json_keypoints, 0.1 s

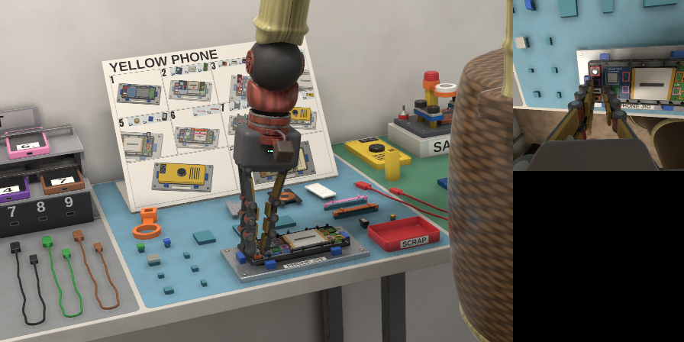R 449 251 848, 4 16 -99, -20 -97 -17, 15. Base. Camera -623 825 1386, 83 -45 -33, -50 -87 -7
{"arm": {"points": [444.8, 231.6, 966.7, 452.8, 268.0, 851.3, 445.8, 234.1, 845.5]}, "base": [0.0, 0.0, 0.000]}

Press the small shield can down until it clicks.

{"arm": {"points": [445.6, 232.1, 960.9, 453.5, 269.6, 845.8, 446.5, 235.4, 839.6]}, "base": [0.2, 0.2, 0.000]}
